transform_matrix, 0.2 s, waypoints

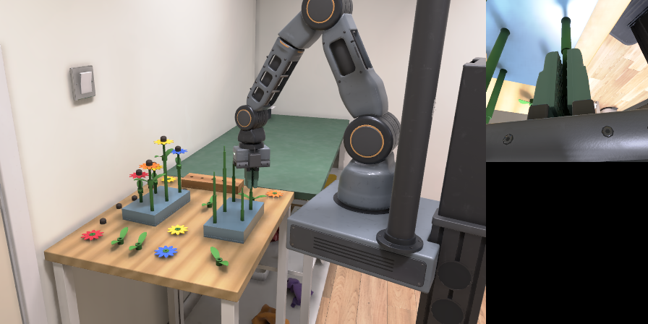R 380 25 120, -5 6 -100, -71 -71 -1, 6. Base. Camera -198 960 544, 52 -80 -31, -84 -55 1
matrix: 0.706 -0.706 -0.049 0.380 -0.704 -0.708 0.059 0.025 -0.077 -0.007 -0.997 0.120; gripper: 0.006
base: 0.000 0.000 0.000

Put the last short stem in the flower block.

matrix: 0.706 -0.706 -0.049 0.380 -0.704 -0.708 0.060 0.025 -0.077 -0.008 -0.997 0.114; gripper: 0.000
base: 0.000 0.000 -0.001
